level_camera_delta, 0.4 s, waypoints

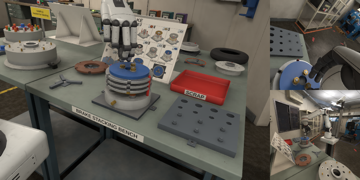R -27 200 655, 0 100 -1, 38 -1 -93, 24, tips 21 42 177, 34 88 178, 9 88 178, -14 57 94, -30 55 84. Base. Camera 1264, 3 46 89, 100 -7 0

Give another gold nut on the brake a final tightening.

R500500500500500500487t501512497i499494498m499494498r500500497l500501497 B500500500
